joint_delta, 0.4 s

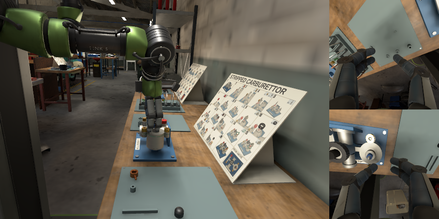R joints -12 -8 98 37 -89 88, 396 -91 119, 4 -5 -100, 23 -97 5, 28, tips 0 -23 146, 12 22 147, -12 22 147. L joints 5 -8 104 20 -113 51, 397 239 145, 15 18 -97, -62 -75 -23, 40, tips 0 29 146, 12 -28 146, -12 -28 146. Torso joints 826. Base. Camera 388 -641 331, 8 96 -28, 100 -7 6

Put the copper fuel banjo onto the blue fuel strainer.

R660476442504444325502t500499500i500501500m500501500 L500501499500500500501t500500500i500500500m500500500 B500500500
